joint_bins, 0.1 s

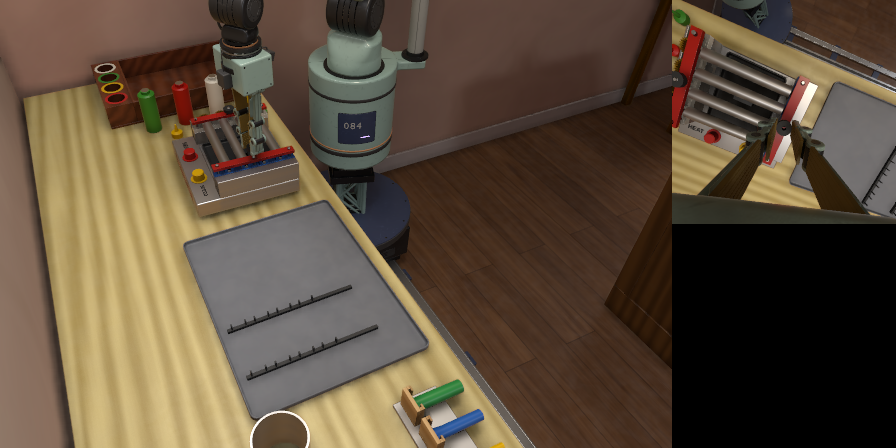R joints 33 22 124 0 35 -156, 522 -321 170, 0 0 -100, 84 54 0, 28. Torso joints 34. Base. Camera 1701 -249 980, -73 8 -68, 11 99 0

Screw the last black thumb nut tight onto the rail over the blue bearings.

128 129 128 128 127 128 24 128 128 128 128
